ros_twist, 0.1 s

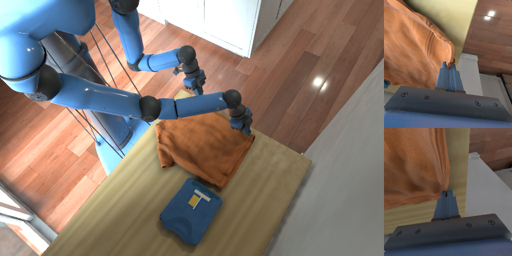R 655 151 45, 40 3 -92, 8 99 7, 2. L 391 205 72, 33 -15 -93, 15 98 -10, 4. Base. Camera 757 -416 1135, -26 38 -89, 87 49 -5

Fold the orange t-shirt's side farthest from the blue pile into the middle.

right_twist: {linear: {x: -0.002, y: -0.031, z: 0.026}, angular: {x: 0.28, y: 0.04, z: 0.05}}
right_gripper: {position: 0.002}
left_twist: {linear: {x: -0.008, y: -0.082, z: 0.060}, angular: {x: 0.25, y: -0.20, z: 0.16}}
left_gripper: {position: 0.005}
cmd_vel: {linear: {x: 0.000, y: 0.000}, angular: {z: 0.00}}
